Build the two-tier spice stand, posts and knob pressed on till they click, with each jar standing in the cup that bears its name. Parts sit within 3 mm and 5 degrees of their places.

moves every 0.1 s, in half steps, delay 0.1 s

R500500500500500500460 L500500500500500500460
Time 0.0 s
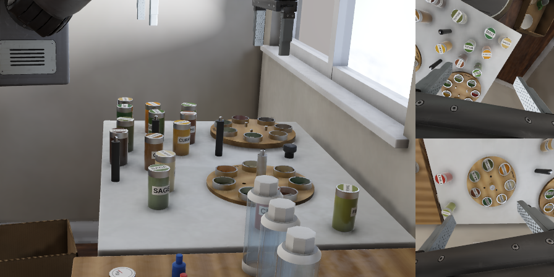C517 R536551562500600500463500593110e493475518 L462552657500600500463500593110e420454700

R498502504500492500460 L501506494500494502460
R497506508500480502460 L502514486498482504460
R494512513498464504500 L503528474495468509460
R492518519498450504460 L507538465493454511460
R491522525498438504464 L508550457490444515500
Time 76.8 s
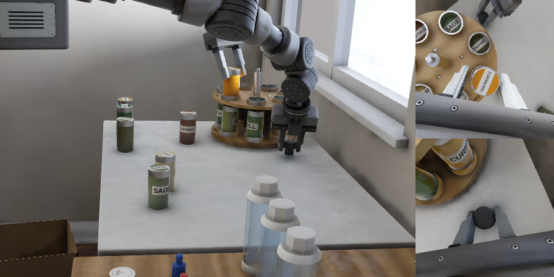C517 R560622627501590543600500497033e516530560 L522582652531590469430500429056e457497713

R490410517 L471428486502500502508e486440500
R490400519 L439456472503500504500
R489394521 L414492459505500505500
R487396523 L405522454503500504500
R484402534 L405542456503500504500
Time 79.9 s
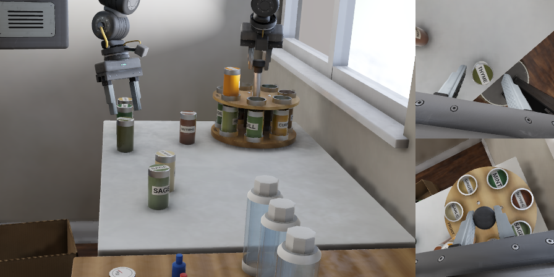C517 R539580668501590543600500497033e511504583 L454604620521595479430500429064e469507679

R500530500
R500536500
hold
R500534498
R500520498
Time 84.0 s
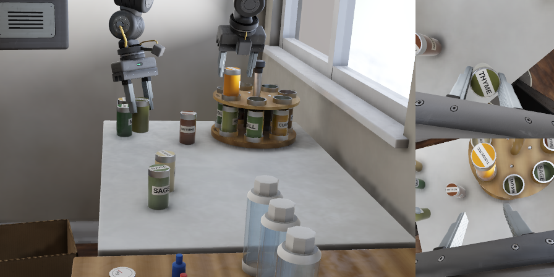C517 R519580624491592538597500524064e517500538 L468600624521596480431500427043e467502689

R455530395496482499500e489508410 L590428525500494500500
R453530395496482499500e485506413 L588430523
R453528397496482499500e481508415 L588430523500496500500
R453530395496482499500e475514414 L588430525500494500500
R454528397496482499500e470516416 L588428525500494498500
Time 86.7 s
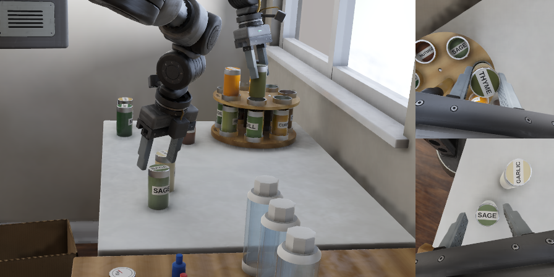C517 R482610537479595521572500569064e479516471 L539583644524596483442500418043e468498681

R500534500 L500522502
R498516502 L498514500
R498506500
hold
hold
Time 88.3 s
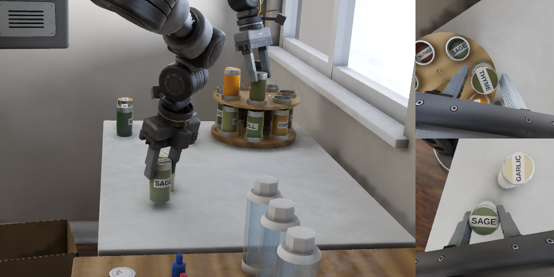C517 R483609538480595522573500568043e480515472 L539580644524596483441500419056e468496683

R522406537500508500500 L445438505497516496500
R528402548500510500500 L410468511495526493500
R542418570500514500500e549460542 L388494512493534493500e455472613
R549442587498518500500e567460563 L384508511491536493500e455484603
R558460596500522500500e573462578 L384518510491536495500
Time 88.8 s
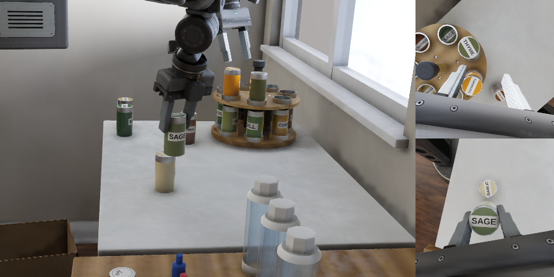C517 R492589552482596523580500560043e489507479 L518572645525593473425501434064e459486705

R562464599500524500500 L384524507491536495500
R562466597502524500500 L386534508490536497500
R560466598500524500500 L388546508490534497500
R560466598500524498500 L392554509490532497500
R562466601500522498500 L394558509490532497500
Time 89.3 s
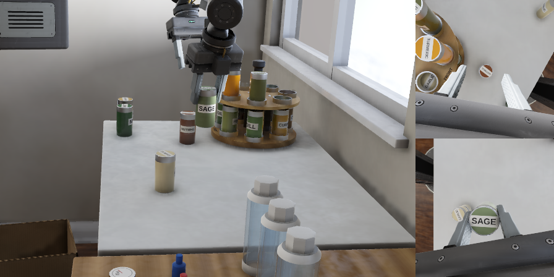C517 R507580577487596526591501542043e505500500 L490581647519590460409501458064e449492724

R562468597502522498500 L396556509490532499500
R562466597502522500500e533472589 L394556507490532499500
R560466596500524500500 L394556507490532499500e464554546
R560464598500524498500 L394554507490532499500e462556544
R560466598500524498500 L400552510490530499500e463554538
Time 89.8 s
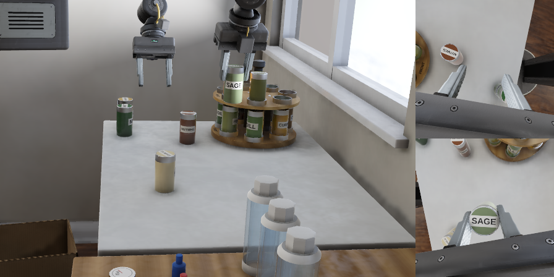C517 R523572601492596528597501524043e513494523 L464595649508586449401500485064e440506737

R560464596500522498500 L412544509492526499500
R562466597500522498500 L433536506494520501500
R564466597500524498500 L451526504496514501500
R562468599500524500500 L473514503496508501500
R562472597500524498500 L490504501498504500500
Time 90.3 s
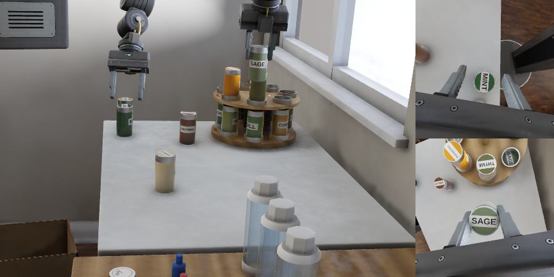C517 R538564625498596529600501504043e515489549 L448603651500583444400500501064e434515743

R562478599500524498500 L498500500
R564490597500524498500
R559518588500522498500
R549550575500518498500
R536576553500512498500
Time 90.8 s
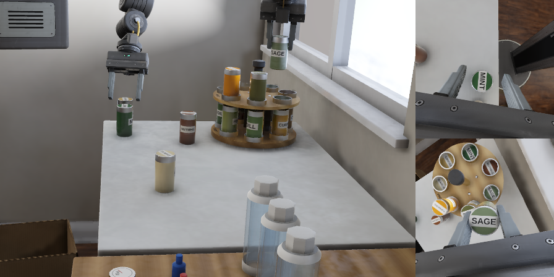C517 R552565648504596529599500485043e510492580 L448603651499583444400500501064e434515743

R522586531500508498500
R514574514
R509554507
R506528503500502500500
R502512502
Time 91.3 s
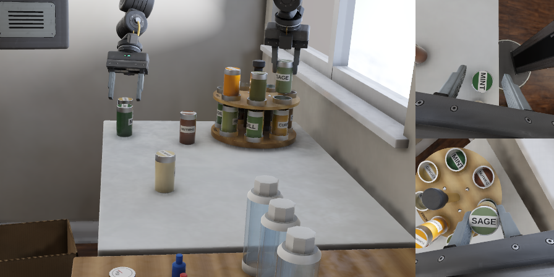C517 R556580653505596529598500481043e508504589 L448603651499583444400500501064e434515743

hold
hold
hold
hold
R500504498 L498526500
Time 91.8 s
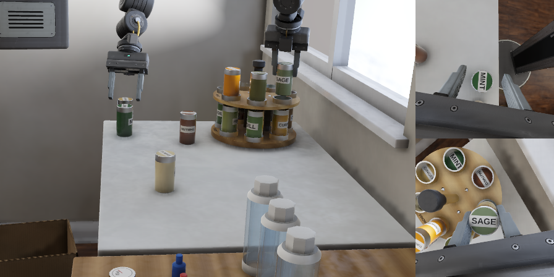C517 R556581653506596529598500481043e508504590 L448603651499583444400500501064e434515743

R500512498 L498550500
R500522498 L498560500
R500526500 L502548500
R498524500 L500532500
R498516500 L500518500
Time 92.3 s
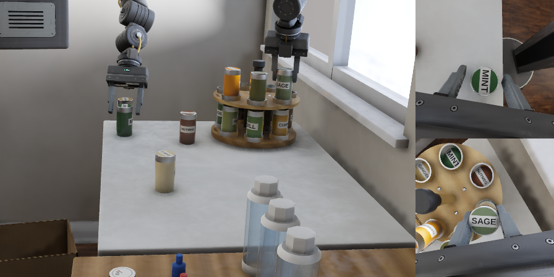C517 R556586653505596529598500481043e508507590 L448615651499583444400500501064e434525742

hold
hold
hold
R500502500500500500513 L500500500500500500471
hold
hold
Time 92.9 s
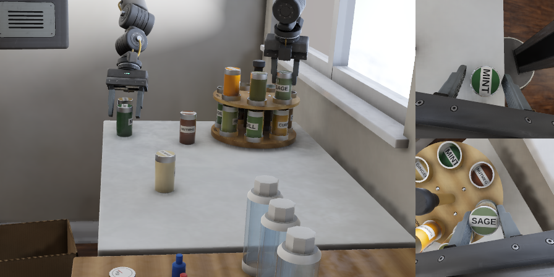C517 R556587653506596529598500481047e508508590 L448616651499583444400500501054e433526742

hold
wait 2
R500496498 L500496500
R498480498 L504480501500498500500
R497458496 L512462503e503462504
R491434491502498500500 L533446510500492500500
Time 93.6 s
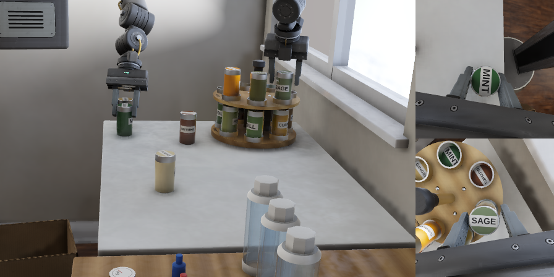C517 R556585653506596529598500481056e509505588 L449613651500583444400500500043e434523742

R481426475502496500508 L556438517500488500500
R462448449504490501500 L578436522500482500500
R443478424506484499500 L593438528500480500500
R433506409508482499500 L601440529500478500500
R429520406510482499500 L603438529500478500500e507448491
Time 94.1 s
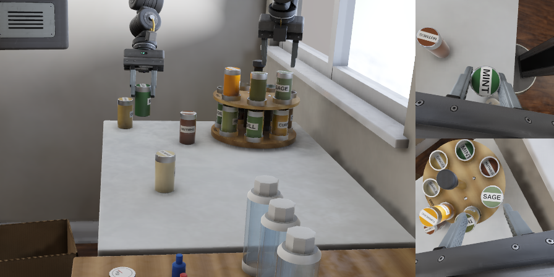C517 R547573642504595532599499489064e516498562 L466599657507582444401500488043e433510743

R429530410510482501500 L599440531502478500500
R426534412508482501500 L599440533500478498500
R429536410508482503500 L599440533500478498500
R428536412508482503500e490546384 L599440531500478500500
R429538410508482503500 L603448531500476500500
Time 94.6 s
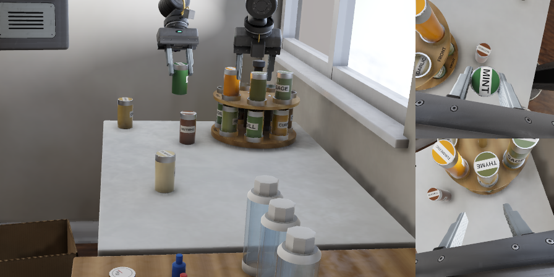C517 R530580620499592540600499503064e516505531 L491584664517583446405500469043e436499740

R429538408508482503500 L607460534500476500500
R429536408508482503500 L610472536500474498500
R430534413508482503500 L612478538500474498500
R430534413508482503500 L612482538500474500500
R430534413508482503500 L612482536500476500500
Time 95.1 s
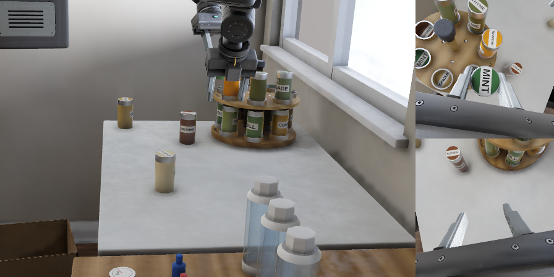C517 R512589598492589545598500519064e508514504 L518575673528582451414499450043e445498731

R430534413508482503500 L614486537502474498500
R429536410508482503500 L612492536502474498500
R428534412508482503500 L599512533502476498500
R429532410508482503500 L583530529500480498500
R434530419508484503500 L560540522500486498500
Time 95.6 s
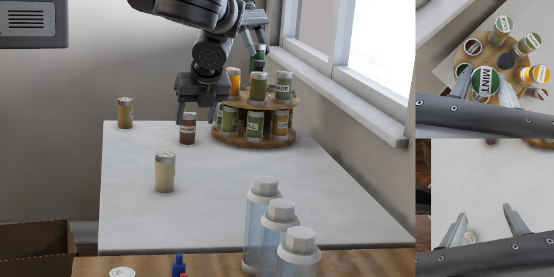C517 R495598576483585549594500534064e492520482 L545574682537583458426500433043e457503715

R441528426505486505500 L540536515500492500500
R455522444506488503500 L519522508502496500500
R467514460504492502500 L506510503
R482508480
R491502493
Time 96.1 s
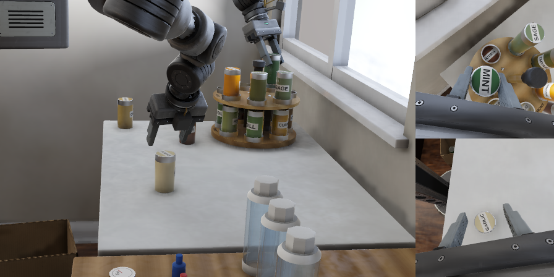C517 R483603561476582551590500543064e480520472 L552580684540583461429500429043e461507709

L500500502
hold
R502500500500498500500
hold
hold
